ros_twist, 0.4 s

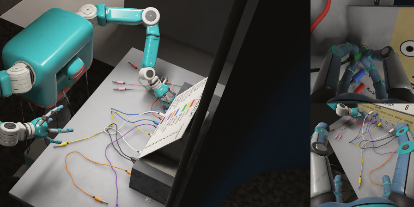R 297 -348 302, 41 83 -38, 24 -51 -83, 126, tips 0 -73 123, 73 0 123, 0 73 123, -73 0 123. L 590 221 56, 77 2 -64, 43 72 55, 10, tips 0 9 119, 18 0 123, 0 -15 122, -4 0 117. Base. Camera 897 -1080 1513, -20 64 -74, 90 42 13

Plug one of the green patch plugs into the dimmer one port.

right_twist: {linear: {x: 0.000, y: 0.000, z: 0.000}, angular: {x: 0.00, y: 0.00, z: 0.00}}
right_gripper: {position: 0.126}
right_thumb: {thumb_x: 0.000, thumb_y: 0.000, thumb_z: 0.000}
right_index: {index_x: 0.000, index_y: 0.000, index_z: 0.000}
right_middle: {middle_x: 0.000, middle_y: 0.000, middle_z: 0.000}
right_ring: {ring_x: 0.000, ring_y: 0.000, ring_z: 0.000}
left_twist: {linear: {x: -0.081, y: 0.001, z: 0.068}, angular: {x: -0.02, y: 0.02, z: 0.01}}
left_gripper: {position: 0.042}
left_thumb: {thumb_x: 0.000, thumb_y: 0.032, thumb_z: 0.009}
left_index: {index_x: 0.051, index_y: 0.000, index_z: 0.016}
left_middle: {middle_x: 0.000, middle_y: -0.051, middle_z: 0.014}
left_ring: {ring_x: -0.042, ring_y: 0.000, ring_z: 0.013}
cmd_vel: {linear: {x: 0.000, y: 0.000}, angular: {z: 0.000}}
